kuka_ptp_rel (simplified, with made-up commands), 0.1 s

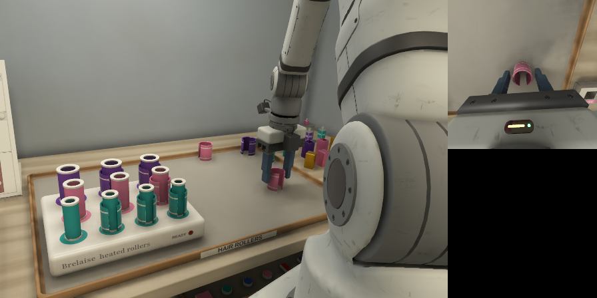R joints 40 37 111 0 31 -31, 440 -324 41, 0 -1 -100, -17 -99 0, 53. Torso joints 512. Camera -19 276 376, 69 -63 -35, -66 -75 7

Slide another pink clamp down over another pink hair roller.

PTP_REL {A1 0.03, A2 0.08, A3 -0.08, A4 0.02, A5 0.01, A6 -0.05}
GRIP(32.2)
